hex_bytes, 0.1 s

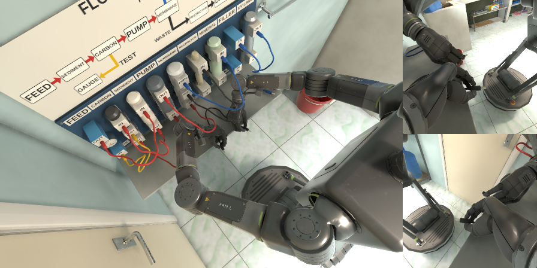R 95 965 411, 36 90 -26, -59 0 -81, 7, tips 14 37 125, 23 60 125, 6 58 125, -10 43 56, -22 42 51. L -16 965 326, 26 89 -37, -82 0 -58, 8, tips 15 -33 124, 24 -56 125, 7 -57 126, -10 -40 62, -21 -39 56. Base. Camera 972, -10 92 37, 99 11 0

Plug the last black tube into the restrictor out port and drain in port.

800800800800800800FFF800800800800800800800800800800800800800800800800800800800800800FFF8008008008008008008008008008018017ED7F880C7F6800800800
